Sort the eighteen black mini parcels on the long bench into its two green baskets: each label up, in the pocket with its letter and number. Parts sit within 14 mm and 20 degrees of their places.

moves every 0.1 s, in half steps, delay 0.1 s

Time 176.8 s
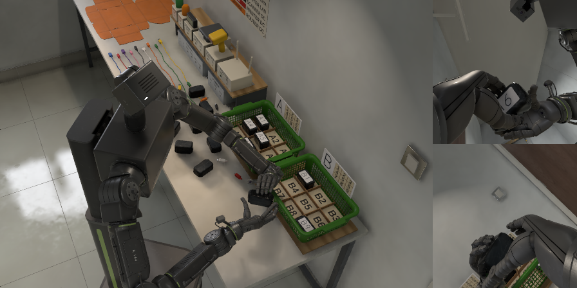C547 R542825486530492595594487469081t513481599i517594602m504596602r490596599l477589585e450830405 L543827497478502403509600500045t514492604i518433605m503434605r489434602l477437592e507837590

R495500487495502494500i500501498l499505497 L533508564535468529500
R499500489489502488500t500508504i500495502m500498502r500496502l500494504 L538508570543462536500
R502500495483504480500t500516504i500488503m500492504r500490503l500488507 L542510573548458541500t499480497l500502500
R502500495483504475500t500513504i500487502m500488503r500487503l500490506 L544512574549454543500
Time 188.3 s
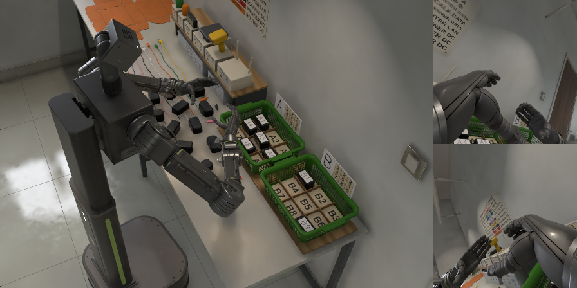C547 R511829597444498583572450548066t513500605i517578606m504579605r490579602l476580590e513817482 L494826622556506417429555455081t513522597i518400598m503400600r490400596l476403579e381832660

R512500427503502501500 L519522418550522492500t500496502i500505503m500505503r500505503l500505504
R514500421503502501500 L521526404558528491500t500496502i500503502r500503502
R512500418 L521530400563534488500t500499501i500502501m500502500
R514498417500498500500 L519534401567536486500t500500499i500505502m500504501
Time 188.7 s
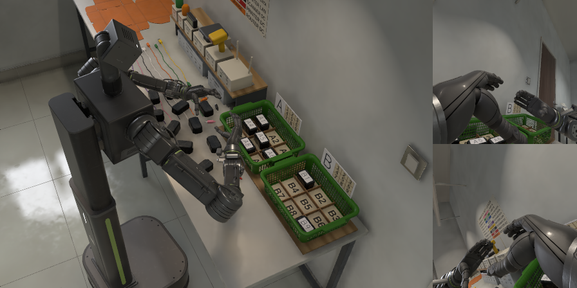C547 R514829584446497584573449546066t513500605i517578606m504579605r490579602l476580590e510810473 L497831607544530415428568487081t513517600i518406602m503405602r490405600l476408583e393827664

R514498421 L514536408566540484500t500503499i500501500m500501501
R515498427499494498500 L508536415566542484500t500499500i500501500m500499500
R512498435499494498500 L503538427563546483500t500493503i500502501m500500499
R511498443497494499500 L498538438561548482500t500497501i500498499m500499500
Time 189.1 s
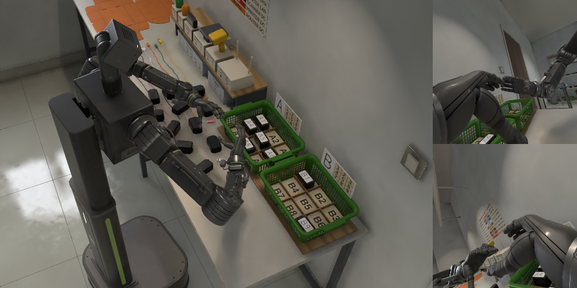C547 R517829570444498583572450548066t513500605i517578606m504579605r490579602l476580590e508802466 L499839591528558424438572531081t513516600i518409602m503406602r490405600l476408583e410817668

R508496453497496499500 L492540450555552481500t500496501i500501500m500502501
R507496461497496499500 L487538462553554480500t500502500i500497499m500500501
R504498469 L485540470549558482500
R502498477 L484538477547560483500
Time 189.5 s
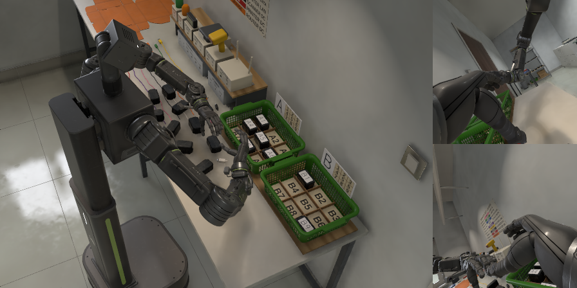C547 R519828563442499581571450550066t513500605i517578606m504579605r490579602l476580590e506797463 L498847584514578439463562570081t513515601i518407602m503406603r490405600l476408583e426806666

R500498487499498498500 L485538479544564484500
L486536482541564484500
L486536482539566484500
R496498500500500500500 L487536484537566485500
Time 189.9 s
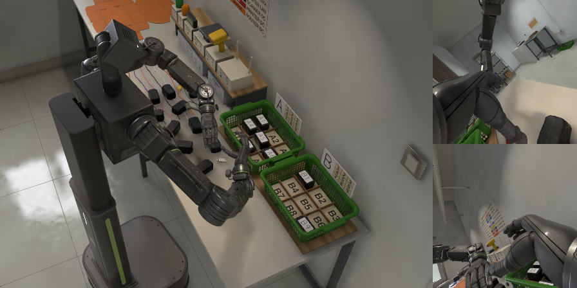C547 R519828561441500581570450551066t513500605i517578606m504579605r490579602l476580590e506796462 L495854581502590457501543590081t513516601i518406602m503406603r490405600l476408583e439798659

L486536485537566485500
L486536487536566486500
L487534488536566486500
L488532490534564487500
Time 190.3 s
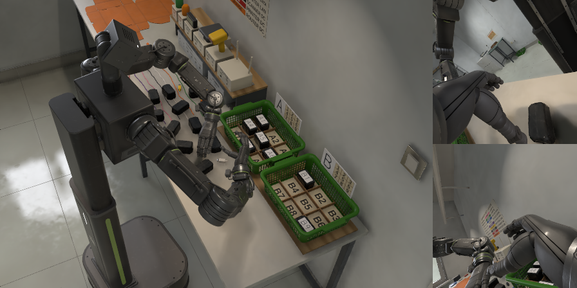C547 R519828561441500581570450551066t513500605i517578606m504579605r490579602l476580590e505796462 L493861579497598478541521589081t513516601i518406602m503406603r490405600l476408583e451794648

L488530490532558488500
R498498501 L489526492527550491500e534506442
L491518496521538494500e517520462
L492512497515528495500e508526476
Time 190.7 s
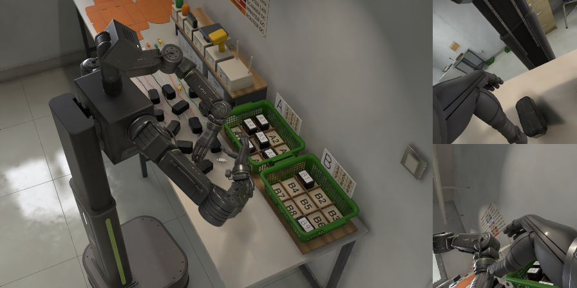C547 R519828561441500581570450551066t513500605i517578606m504579605r490579602l476580590e506796462 L492866578499600496568504573081t513516601i518406602m503406603r490405600l476408583e458794638

L493508499509516495500e503518487
hold
L497500499
hold
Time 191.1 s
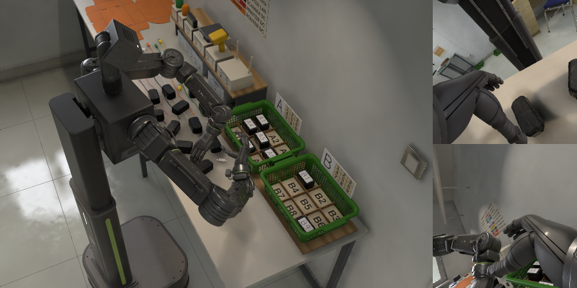C547 R519828561441500581570450551066t513500605i517578606m504579605r490579602l476580590e506796462 L491867578500600500573500568081t513516601i518406602m503406603r490405600l476408583e458796636

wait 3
R495500503 L496498500
L495498503
R495498503
hold
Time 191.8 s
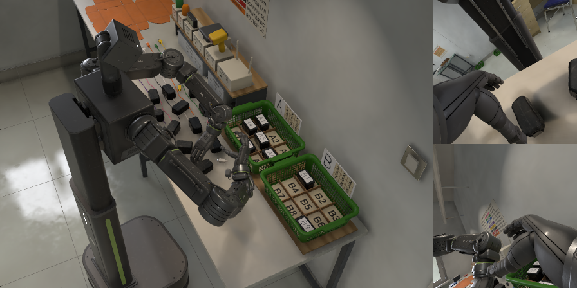C547 R519828561441500581570450551066t513500605i517578606m504579605r490579602l476580590e506797462 L491867578500600500573500568081t513516601i518406602m503406603r490405600l476408583e458796637

R496498502
hold
hold
L498512501e496520497
L498526501e495538494
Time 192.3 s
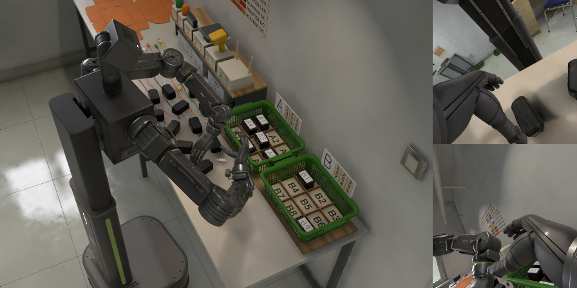C547 R519828561441500581570450551066t513500605i517578606m504579605r490579602l476580590e506797462 L491867578500600500573500568081t513516601i518406602m503406603r490405600l476408583e458797636

L501548502e489562488
L501562502e487576480
L501572502e485576474
L499572503
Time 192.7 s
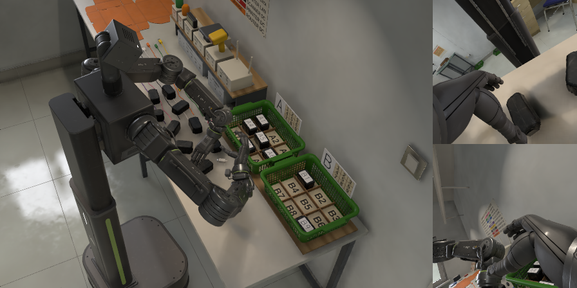C547 R519828561441500581570450551066t513500605i517578606m504579605r490579602l476580590e506797462 L492876579500600500573500568081t513516601i518406602m503406603r490405600l476408583e456808634

L498562501
L498548501502498499500t500496502i500504502m500503502r500504502l500504503
L498528501t500490503i500509503m500509502r500509502l500508505
L498514501t500486503i500513503m500512502r500513502l500511506
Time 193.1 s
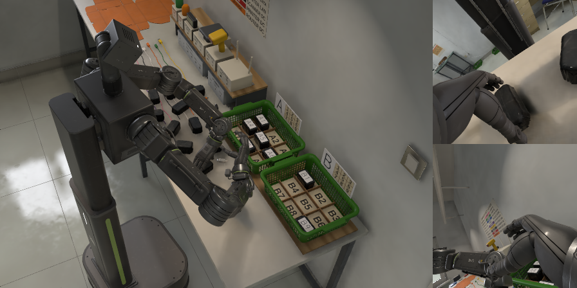C547 R519828561441500581570450551066t513500605i517578606m504579605r490579602l476580590e506797462 L492887579500600500573500569081t513514602i518408603m503407604r490407601l476410584e455814630

Lt500488502i500505501m500512501r500511501
Lt500504499i500500501m500502500r500507500l500506503
Lt500497501i500506502r500501500l500501501
Lt499488503i500512503m500502501r500501500
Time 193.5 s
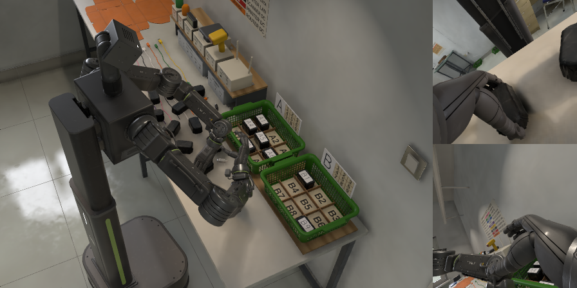C547 R519828561441500581570450551066t513500605i517578606m504579605r490579602l476580590e506797462 L492888579500600500573500569081t513511603i518412604m503415605r489417602l476420590e455815630

Lt500479504i499514502m500504501
L496498500i499510501
R496498506 L496484500t500476505i499514501m500508500r500502500l500503501
R496498513 L497464499t500478504i500514501
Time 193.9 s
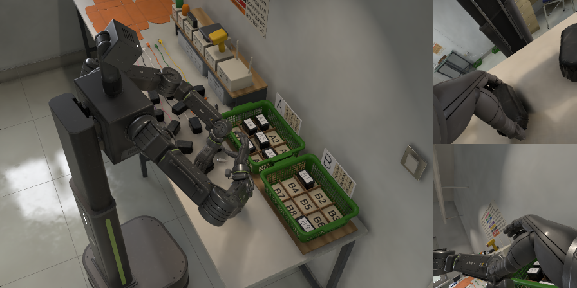C547 R519828561441500581570450551066t513500605i517578606m504579605r490579602l476580590e506797462 L492887579500600500573500569081t513509603i517415605m503415606r489416602l477422591e455814630

R494498523499498498500 L498436501498500501500
R491498531 L499412503495496503500
R491500540497496499500 L500384509486484507500e500432552
R491500547 L501364515475472513500e496408563
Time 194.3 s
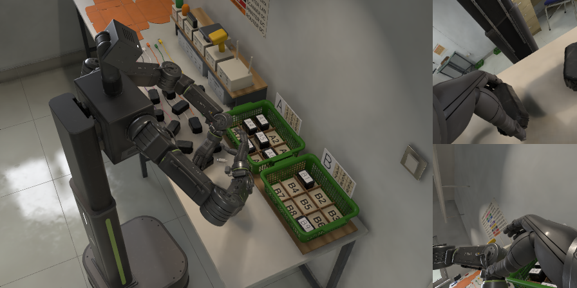C547 R518828566440501580569450552066t513500605i517578606m504579605r490579602l476580590e507799465 L492873579499600497571503571081t513510603i518416604m503415605r489416602l477426592e455807636

R489500557499496498500 L502350521466464517500e488394569
R488500565 L503344523461460520500e471410571
R485500573499498498500 L504342525459456521500
R484498578497498499500 L502342526455454523500
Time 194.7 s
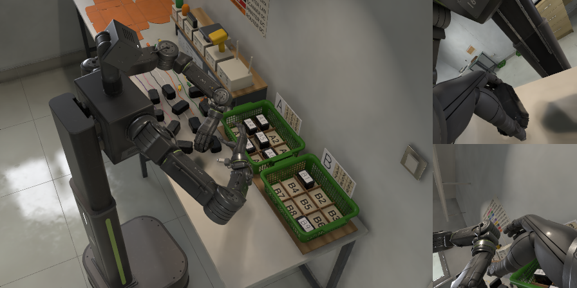C547 R516829577438501579568450554066t513500605i517578606m504579605r490579602l476580590e510806470 L493847582492597475551525582081t513510603i518416604m503416605r489416602l477426592e451791649

R481498582 L500348527454452524500
R481498582500502500500e520536553 L498358530450450525500t498478504r501503501
R480498575e516536553 L497380533451448527500
R480498571500504500500 L493406535450446530500
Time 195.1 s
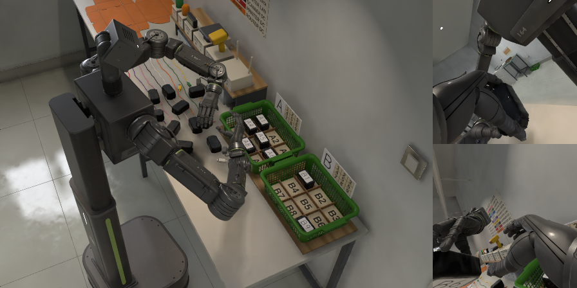C547 R514829592438501579568450554066t513500605i517578606m504579605r490579602l476580590e513812479 L493821586491584447520554582081t512511603i518416604m503416605r490416602l477425592e439788661

R482498561500504500500 L489440535450446530500
R483498554500504500500 L485470537449446533500t500477504i500513502r500502500
R485498546500504500500 L483504538450446534500
R488496538500504500500 L482530540450448534500
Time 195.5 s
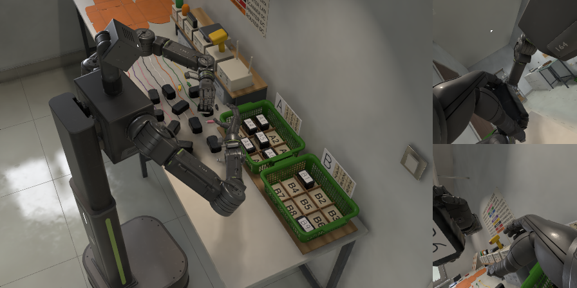C547 R511829602440501580569450553066t513500605i517578606m504579605r490579602l476580590e514818486 L491813592498564423483576563081t512510603i518416604m503415605r490416602l477425592e424796670

R490496530501504502500 L482544545450448534500
R491498522 L486548552450450534500
L489542557451450536500
L493536562451452536500
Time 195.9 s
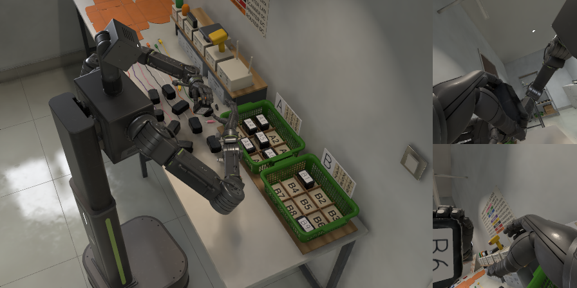C547 R510828606441500581570451551066t513500605i517578606m504579605r490579602l476580590e513821490 L490820600514539409452583528081t512510603i518416604m503415605r490416602l477425592e406810672

L496528567450452534500
L500524570450452534500t501478504r500503501
L503518572452452533500
L505514572454452533500
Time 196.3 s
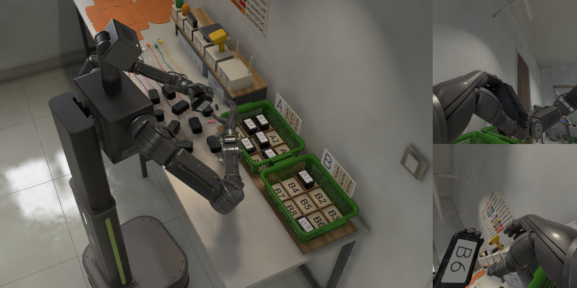C547 R510828606441500581570451551066t513500605i517578606m504579605r490579602l476580590e513821490 L490823612535516408432572487081t512510603i518416604m503415605r489416602l477425592e391819669

L505508567456458529500
L505506558463464524500
L505502545471472517500
L505500531480480513500
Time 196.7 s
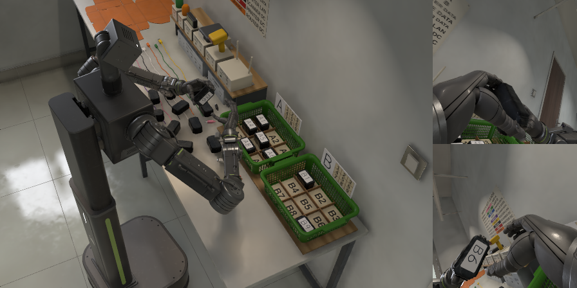C547 R510828606441500581570451551066t513500605i517578606m504579605r490579602l476580590e513821490 L492825624554503416429554456081t513510603i518416604m503415605r489416602l477425592e382824666

L502498517488488506500i499514502r501502500
hold
hold
R497498499
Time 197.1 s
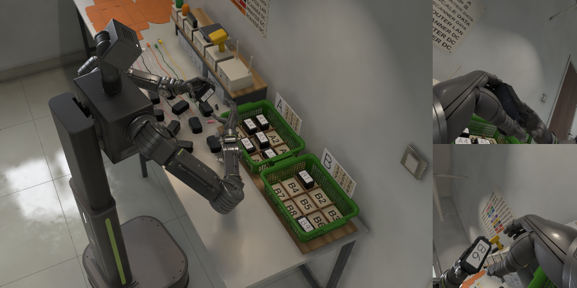C547 R510828606441500581570451551066t513500605i517578606m504579605r490579602l476580590e513821490 L493824626559500419430550449081t513510603i517416604m503415605r490416602l477425592e380825664

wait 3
L500498496
R499500498
hold
hold
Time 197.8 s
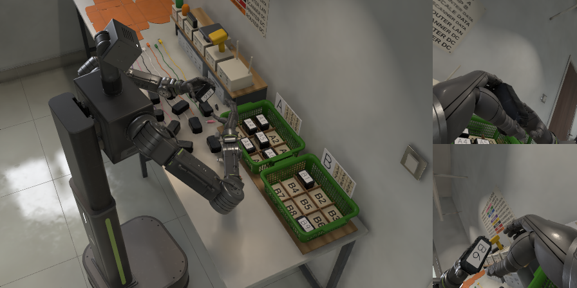C547 R510828606441500581570451551066t513500605i517578606m504579605r490579602l476580590e513821490 L493824626559500419430550449081t513510603i517416604m503415605r490416602l477425592e380826664

R499498498
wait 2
R497498499496500505500 L500498496504500495500
R496498500492500511500 L503500492510500488500
R494496501484500522500 L505502488516500478500
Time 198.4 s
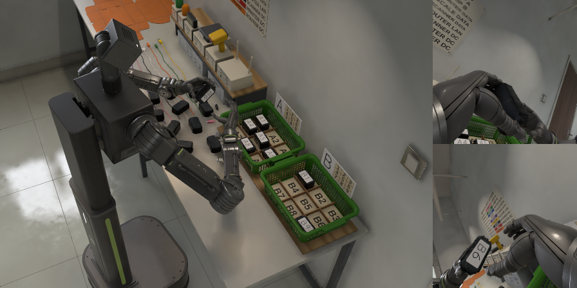C547 R510828606441500581572454552066t513500605i517578606m504579605r490579602l476580590e513821489 L493824625559500419431553450081t513510603i517416604m503415605r490416602l477425592e381826664

R490494503479500529500 L508504485521500471500
R489494505471502540500 L511504478530500462500
R488492508467502546500 L513504473535500455500
R486494507469500545500 L515504472537500450500
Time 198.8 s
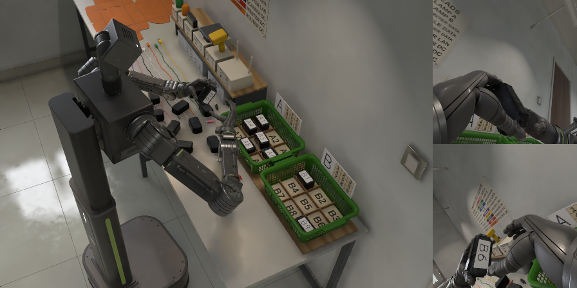C547 R509828608442500581580479557066t513500605i517578606m504579605r490579602l476580590e511822487 L495825622559501419445573461081t513510603i517416604m503415605r490416602l477425592e387830662

R483492506471498540500 L514506470537502450500
R484492504474498538500 L513506473534502453500
R490494503473500539500 L511504477529500460500
R488496508474502533500 L507502483523500470500
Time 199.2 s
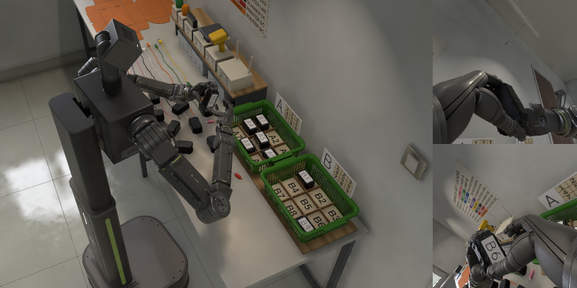C547 R506826609441500580580509559066t513500605i517578606m504579605r490579602l476580590e499837487 L498826618559501419469593479081t513510603i517416604m503415605r490416602l477425592e396833659

R485496519479502529500 L505500488517500480500
R480498526487502518500 L502500495
R477498530t500502500i500498500m500497500r500497500l500498501
R481498523t500507500i500492500m500492500r500491500l501492502
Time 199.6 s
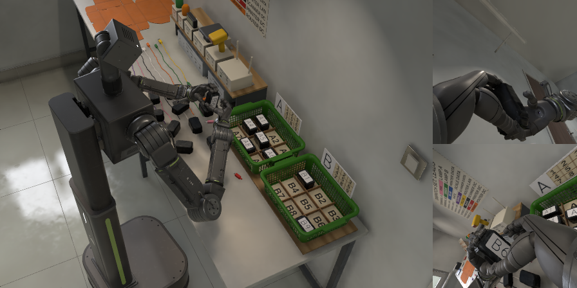C547 R503826613441500581578526557065t513500605i517578605m504579605r490579602l476580590e494843494 L499827616559502419477596486081t513510603i517416604m503415605r490416602l477425592e399833658

R487498514t500511500i500489500m500488500r500488500l501489502
Rt500511500i500489500m500488500r500488500l500489501 Li500514502r499503501
Rt500510500i500489500m500488500r500488500l500488500 L499498498499500498500t500483504i500510502m500506500r500502501
R498498496t500499500i500500499m499500500r499500500l500496500 L501498497t500494502i500503501m500502500r500501500l500499500
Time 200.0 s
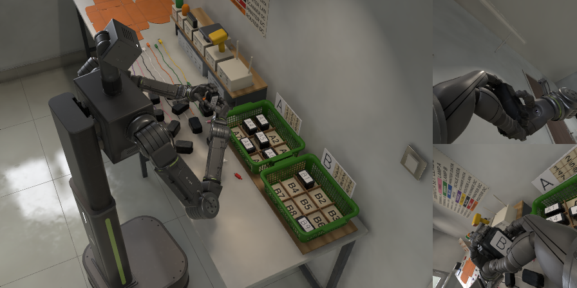C547 R502826615442500581578526556047t513508605i517568606m504567606r490567602l477566592e493845496 L499827616559502419477596486081t514511603i518415604m503415605r489416602l477425592e398833658

R498498496t500507499i500498499m500500499r500499500 L503500496t499500500i500499500m500499500r501499500
R498498496t500516498i500496499m500500499r500499500l500502500 Lt498500500m500499500r500498500
Rt500519497i500492499m500496499 Lt498501499i500499500m500498500r500497500l500498499
Rt500517498i500491499 L499498498t498503498i500498500m500497500r500497500l500497499
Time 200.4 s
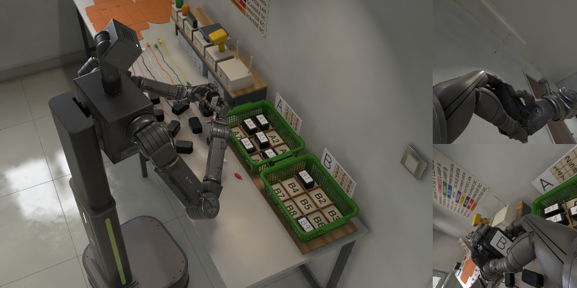C547 R502826614442500581578526556046t513510604i517568605m503569605r489568603l477566592e493844496 L499827616559501419478596486081t514513603i518413604m503414605r490414602l477424591e399834658

R498498496t501518497i500488499m500492499l500499500 L497498499t498506496i500494499m500493498r500493498l500493497
R506498486r501497499 L492498506t499507496i500489495m500491497r500490496l499489494
R518500473497500499500 L487500514503500501500t500503498i500492496m500493497l500489494
R539506458490500494500t500519497 L486504516508502503500t501500500i500496497
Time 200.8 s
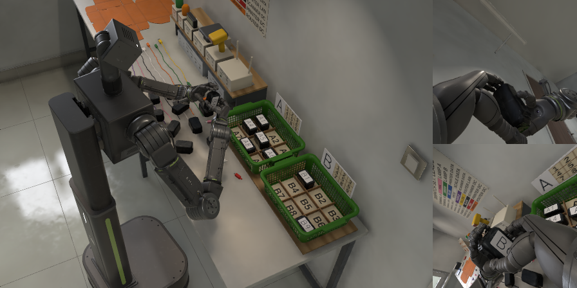C547 R504826612442500581578526556045t513509604i517567605m503567605r490567602l477566592e494843494 L498827617559502419478596486081t512519599i518404601m503405603r490405599l477415587e398833658

R559512445481500485500 L488510513513506504500i500501500l499491494
R583520430470500477500 L495516507523510506500
R599526418464502469500 L501524502532512510500t500503499i500503502m500502501r500502501l500498499
R610528408459502467500 L505530497540516513500t499498501
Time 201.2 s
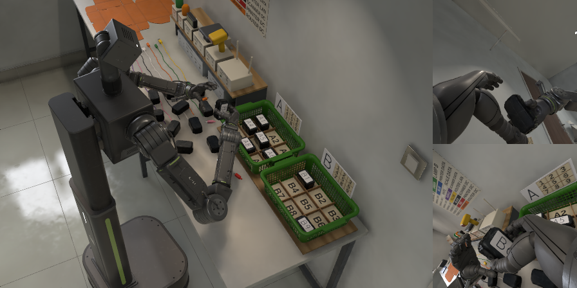C547 R517830601443520580582525552045t513509604i517567605m503567605r490567602l477566592e502831483 L497830619555514417474597499081t513518599i518405601m503404602r490404598l476407582e398829662

R613528404457502464500 L508534494544518516500t499498500i500502501
R615526403458500465500 L507536492547518517500t500491503i500505502m500503501
R612526402458500465500 L507538492549518517500t500498501i499500500m501500500
R610524399459500467500 L507538492550518519500i500499500m500499500
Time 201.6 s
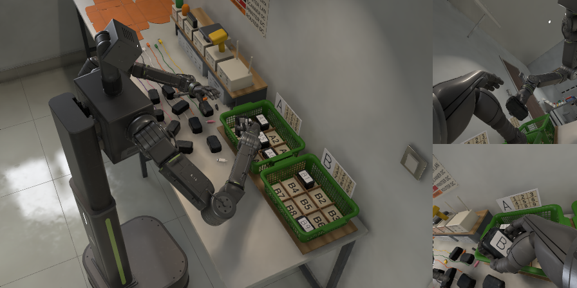C547 R538837584451551571587519546045t513509604i517567605m503567605r490567602l477566592e507816474 L499838618543541420466590528081t513513601i518409603m503407603r490405599l477408583e403821667

R609524397460500466500 L508538494550518519500i500498499
R608522395461500468500 L509538491550516519500
R606520394462498470500 L509540491550516519500
R602522392463498472500 L507540492550514519500
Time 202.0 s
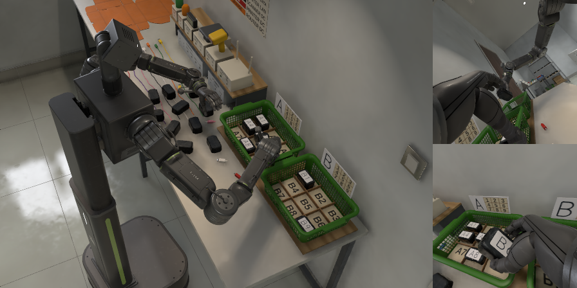C547 R558842565463574556590513543045t513509604i517567605m503567605r490567602l477566592e508808470 L500846616528568433461572557081t513515601i518407602m503406603r490406599l477408583e411812670

R598522389465498471500 L507540492552514518500
R596524388464498469500 L506542490554512517500
R596524388462500470500 L507544487553512516500
R595526387462500470500 L506544486553512516500
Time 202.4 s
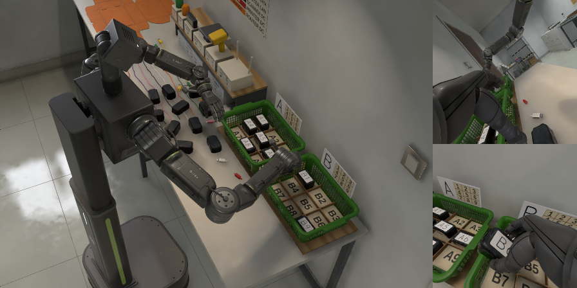C547 R576846545477590538591506542045t513509604i517567605m503567605r490567602l477566592e509804469 L501855615515588456459546579081t513515601i518407602m503405603r490406599l477408583e420802670

R593528387463498472500 L506544486550512515500
R591528388463498472500 L505540484548510514500
R587528393465498471500 L504536487544508511500
R577524405468500473500 L503530489536508509500
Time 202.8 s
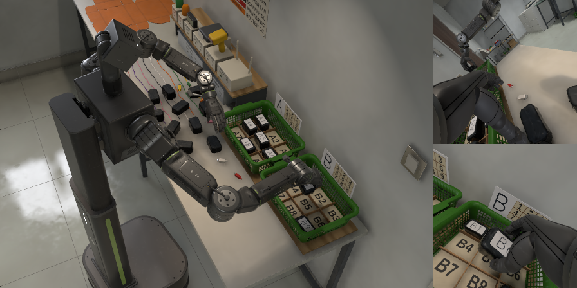C547 R594851525492598518591499542045t513509604i518567605m503567605r490567602l477566592e511804471 L503863613505598483462518591081t513515601i518407602m503405603r490406599l477408583e431792666

R564522418473498478500 L502526490530506507500
R547516438478500484500 L501520493523504506500
R532512457485500488500 L499514494518504504500
R516506478491500491500
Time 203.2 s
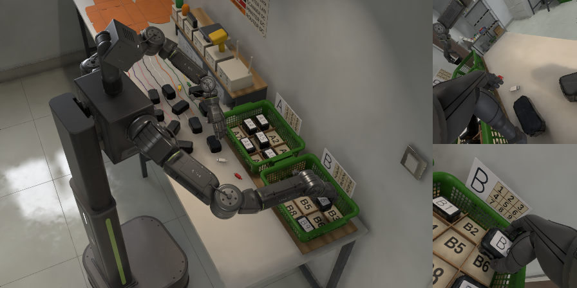C547 R604855511503600504590496543045t513509604i518567605m503567605r490567602l477566592e512806474 L503867613500600498464502593081t513515601i518407602m503405603r490406599l477408583e438787662

R505502493
Rt499519497i500490499m501494499r500498500
hold
hold
